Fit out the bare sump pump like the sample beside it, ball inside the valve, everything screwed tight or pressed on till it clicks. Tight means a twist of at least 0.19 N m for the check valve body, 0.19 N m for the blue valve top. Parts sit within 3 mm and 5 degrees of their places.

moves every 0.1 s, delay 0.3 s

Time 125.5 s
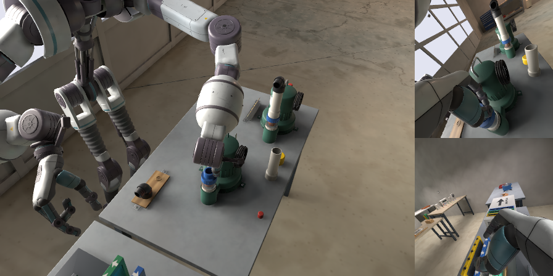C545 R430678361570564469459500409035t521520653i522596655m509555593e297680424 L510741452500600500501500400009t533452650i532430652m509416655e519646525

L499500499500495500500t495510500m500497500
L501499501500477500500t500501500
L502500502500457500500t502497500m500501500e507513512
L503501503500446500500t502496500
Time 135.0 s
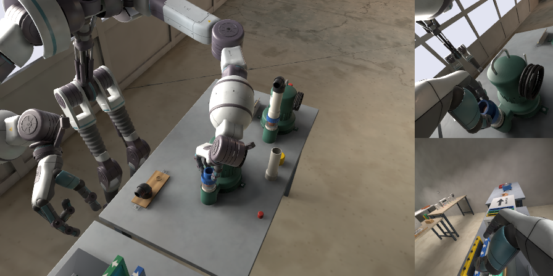C545 R430678361570564469459500409035t521520653i522596655m509555593e296680424 L507741451500600500559500420032t521469653i534418654m509416654e521652530

L501500500500548499500e495481489
L502500501501532499500t491463486i498522493m501515494
L503500501501514499500t485465487i498523493
Lt480465486
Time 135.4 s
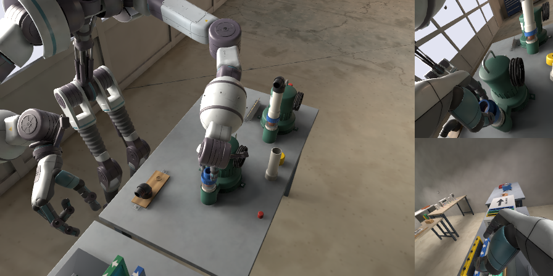C545 R430678361570564469459501409035t521520653i522596655m509555593e296680424 L506741451499600499512500401028t534467653i533415655m506421654e519647525

hold
Lt487472491i498518495m501509496
Lt493491499i499506499m501503499
Lt500501500i500499500m501500500
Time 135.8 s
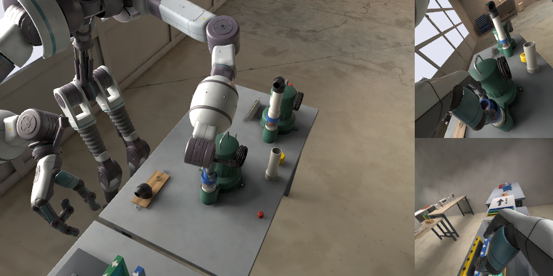C545 R430678361570564469459501409035t521520653i522596655m509555593e296680424 L505741451499600500494500400026t539465652i533415655m506423654e518646524

Lm500499500
Lt500501500i500499500m500499500
L504500500i500499500m500499500
Lt500502500i500497500m500498499
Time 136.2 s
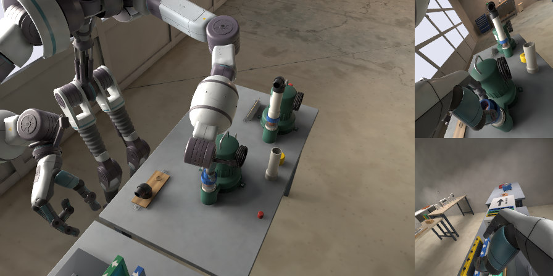C545 R430678361570564469459500409035t521520653i522596655m509555593e296680424 L506741451500600500493500400029t540467653i533413655m505421654e518646524

Lt494506500i500494499m501492499
Lt489508501i500493500m502487500
Lt487507501i500496500m504488500
Lt489504500i500499500m503495500
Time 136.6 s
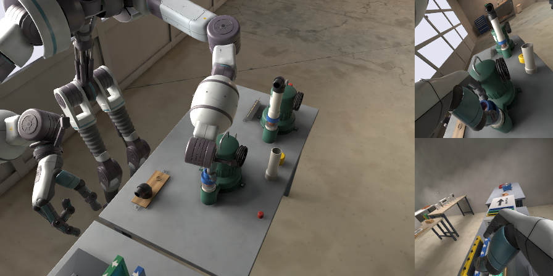C545 R430678361570564469459500409035t521520653i522596655m509555593e297680424 L507741451500600500492500400036t538470653i533411655m505417654e518646524

Lt493502500i500501500
L500500500500496500500m500501501
L500499500499478500500t498501500
L500498500499458500500e505513509
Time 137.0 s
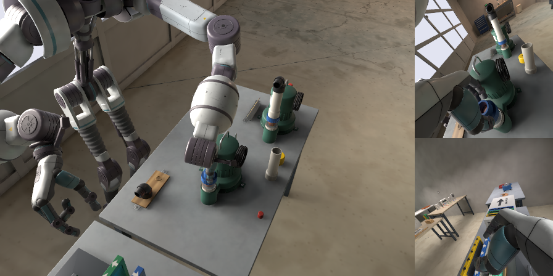C545 R430678361570564469459500409035t521520653i522596655m509555593e297680424 L507741451500600500492500400049t524476653i533407655m509407654e518646524

L501498500500447500500
L501497500500444501500t499500500e514514523
L501498501500443501500i500499500
L501497501499443501500e524509540
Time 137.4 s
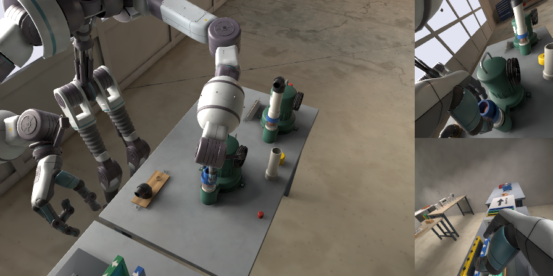C545 R430678361570564469459500409035t521520653i522596655m509555593e296680424 L506740451501600500539499408050t522477653i533407655m509407655e520650528

L500497501499443501500
L501496500499443501500e527504553
L500497501499443502500e526502557
L501497500498444501500
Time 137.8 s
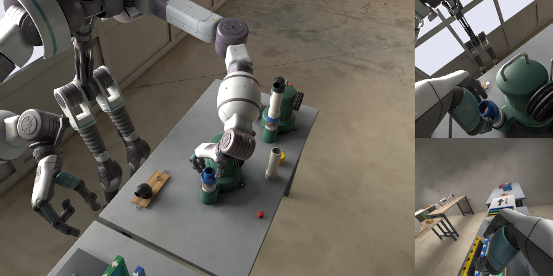C545 R430678361570564469459501409035t521520653i522596655m509555593e296680424 L507739451502600501593499463050t522477653i533407655m509407655e528654542

L500496500498446501500e521493556
L500497501498449501500e518487550
L500496500497456501500
L500497500497463501500e510479528
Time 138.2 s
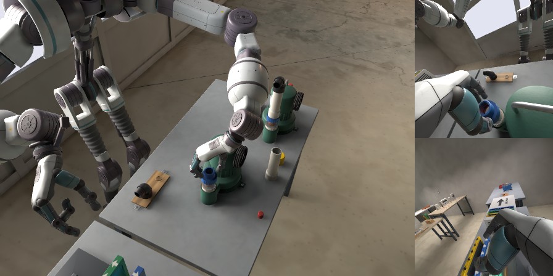C545 R430678361570564469459501409035t521520653i522596655m509555593e296680424 L507739451502600502592498539050t521477653i533406655m509407655e537653563

L499498500498467501500
L499498500499469501500e505461506
L499498500499472500500
L499498500499475500500
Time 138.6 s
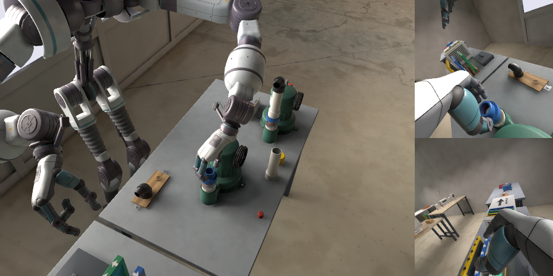C545 R430678361570564469459501409035t521520653i522596655m509555593e296680424 L507738451501600501558499582050t521477653i533406655m509407655e541644575

L499499501499477500500e501495506
L499499500499478500500e502519514
L500500501500476500500e501539519
L500499500500470500500e498554520
